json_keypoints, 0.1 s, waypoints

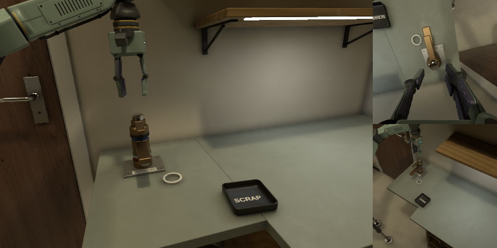R 717 -100 241, 0 0 -100, 0 100 0, 48. Camera 86 -233 339, 95 -1 -31, -3 -100 -4
{"arm": {"points": [717.0, -100.8, 361.1, 717.0, -134.4, 241.0, 717.2, -66.5, 241.2]}}

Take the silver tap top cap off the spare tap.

{"arm": {"points": [718.4, -102.1, 360.1, 718.3, -134.5, 240.1, 718.3, -69.7, 240.1]}}
